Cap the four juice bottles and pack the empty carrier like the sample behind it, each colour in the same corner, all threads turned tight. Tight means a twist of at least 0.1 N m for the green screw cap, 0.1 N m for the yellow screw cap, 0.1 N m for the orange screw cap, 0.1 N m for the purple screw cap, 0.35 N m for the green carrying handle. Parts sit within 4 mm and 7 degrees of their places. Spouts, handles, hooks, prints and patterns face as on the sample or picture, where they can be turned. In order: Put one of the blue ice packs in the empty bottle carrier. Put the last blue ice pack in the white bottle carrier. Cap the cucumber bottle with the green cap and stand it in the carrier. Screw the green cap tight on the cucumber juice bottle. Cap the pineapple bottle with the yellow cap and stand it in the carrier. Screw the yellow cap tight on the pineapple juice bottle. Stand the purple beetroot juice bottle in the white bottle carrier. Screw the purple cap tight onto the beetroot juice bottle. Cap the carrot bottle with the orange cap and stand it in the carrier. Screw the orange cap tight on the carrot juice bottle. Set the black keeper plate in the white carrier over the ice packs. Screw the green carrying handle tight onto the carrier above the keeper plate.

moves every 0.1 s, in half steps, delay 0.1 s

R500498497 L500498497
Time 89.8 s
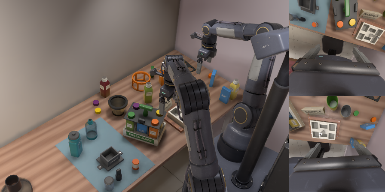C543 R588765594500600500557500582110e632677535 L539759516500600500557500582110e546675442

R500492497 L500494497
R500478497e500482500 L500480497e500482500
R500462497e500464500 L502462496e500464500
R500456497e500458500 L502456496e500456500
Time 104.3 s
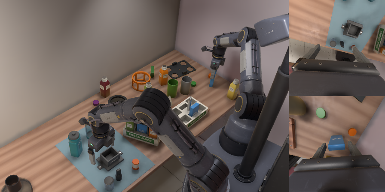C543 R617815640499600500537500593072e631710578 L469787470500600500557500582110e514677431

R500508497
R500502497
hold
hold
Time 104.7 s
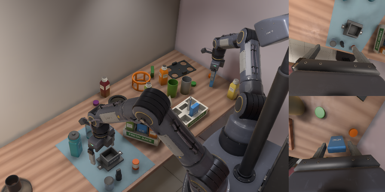C543 R617817640499600500537500593072e631711579 L469787470500600500557500582110e514677431

R500498497502500499479
hold
R500496497500500500500
hold
hold
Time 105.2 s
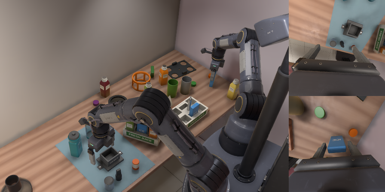C543 R617817640500600500537500593072e631711578 L469787470500600500557500582110e514677431

hold
hold
R499486498
R500468497500500500496
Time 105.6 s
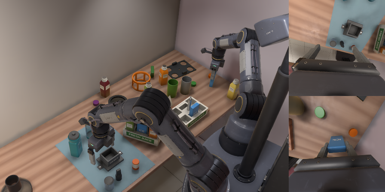C543 R617817640500600500537500593054e631711578 L469787470500600500557500582110e514677431

R500438497
R499412496
R491390489500506500500e505440468
R480378475500512500500e501430458
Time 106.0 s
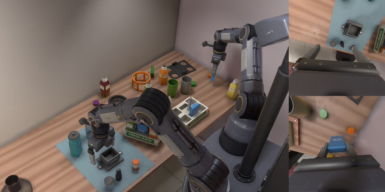C543 R617803640500600500538500593054e631704575 L469787470500600500557500582110e514677431

R461390449500516500500
R442416426500516500500
R428448412499518498500
R420476402497518500500
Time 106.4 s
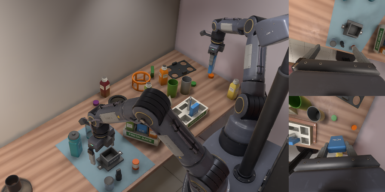C543 R606781628500600501549499587054e630687563 L469787470500600500557500582110e514677431

R416492398498518501500
R418496397500518500500
R415498396500518500500
R416502398498518501500
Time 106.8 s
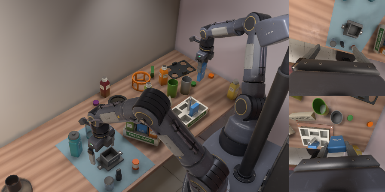C543 R588780606501600501560499580054e626677554 L469787470500600500557500582110e514677431

R418514399498518501500
R423530406500516500500
R442548429500512500500
R462560451498510501500
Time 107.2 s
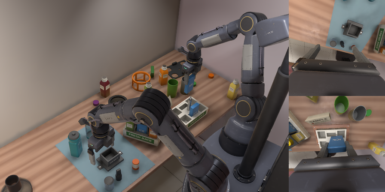C543 R570785585501600500570499572054e619674550 L468787470500600500557500582110e514677431

R484548477
R495530491
R500514497e495510512
R502504499e499506508
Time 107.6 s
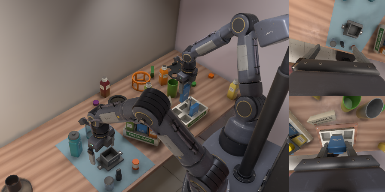C543 R566795580500600500572500569054e612678553 L468787470500600500557500582110e514677431

R502500499e500502503
Re498502501
hold
hold
R505508496
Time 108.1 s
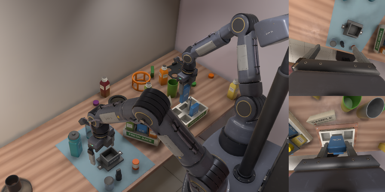C543 R566795580500600500572500569054e612678554 L468787470500600500557500582110e514677431

R506520492500502500500
R508530491
R508530494
R505528496
